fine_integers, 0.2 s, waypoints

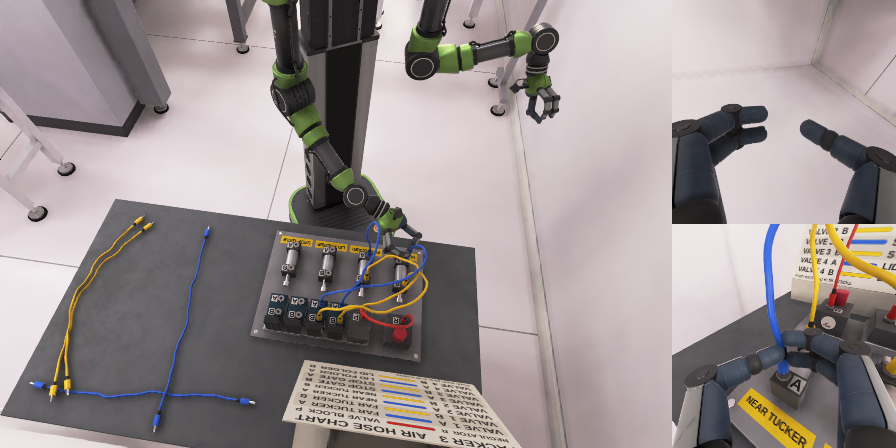R 576 -65 92, 98 3 -21, 5 -99 10, 0, tips 0 -8 125, 12 5 134, -12 10 130. L 383 480 245, 87 -17 -47, -43 21 -88, 31, tips 0 24 129, 12 -24 130, -12 -24 130. Base. Camera 923 -466 1073, -46 22 -86, 39 92 2
57641,-6451,9247,24018,1523,19491,0,0,-829,12527,1152,544,13357,-1152,960,13036,38330,48011,24481,-13043,17953,-9721,3069,0,2424,12938,1151,-2354,13015,-1152,-2355,13015,0,0,0

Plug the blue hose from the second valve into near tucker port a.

57457,-6373,8247,24019,1541,19489,0,0,168,11916,1151,-806,12274,-1151,-209,12400,38312,48036,24479,-13079,17984,-9696,3110,0,2435,12953,1152,-2382,13027,-1151,-2382,13027,7,-51,0
